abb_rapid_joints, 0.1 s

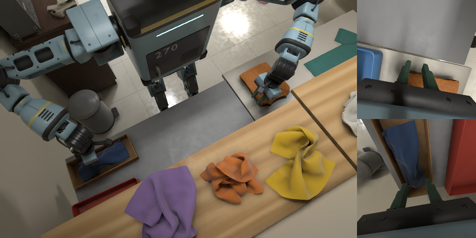R joints 77 100 -95 128 62 -71 -53, 241 -510 143, 0 -21 -98, 100 -1 0, 42. L joints 70 66 -85 120 76 -64 -38, 343 263 107, -1 -26 -97, -100 1 1, 28. Torso joints 499. Base. Camera 610 -234 1045, -35 13 -93, 47 88 -6
T_ROB_R: MoveAbsJ [76.5,99.7,-95.1,128.1,62.4,-70.8,-53.2], vmax, fine, tool0;
T_ROB_R: g_MoveTo 41.7;
T_ROB_L: MoveAbsJ [69.5,66.5,-84.6,119.7,76.2,-63.5,-38.2], vmax, fine, tool0;
T_ROB_L: g_MoveTo 28.2;
Set_torso [498.7];
Set_base [0.0,0.0,0.0];

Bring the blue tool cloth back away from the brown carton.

T_ROB_R: MoveAbsJ [75.2,99.9,-96.7,124.9,65.5,-64.3,-56.8], vmax, fine, tool0;
T_ROB_R: g_MoveTo 75.7;
T_ROB_L: MoveAbsJ [69.5,66.5,-84.6,119.8,76.1,-63.5,-38.1], vmax, fine, tool0;
Set_base [0.1,0.0,0.0];
